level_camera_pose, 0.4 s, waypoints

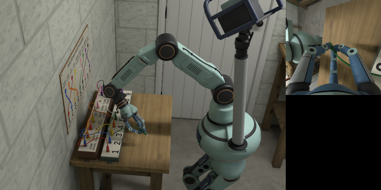R 10 1151 1331, 58 71 -39, -60 70 38, 6, tips 0 -16 148, 7 5 146, -6 5 146. Base. Camera 1239, 1 57 82, 100 -2 0
R503788583558571461440570538006t500500500i500500500m500500500 B500500500

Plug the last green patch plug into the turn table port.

R493770599544578456419555518000t500511495i497493497m504493497
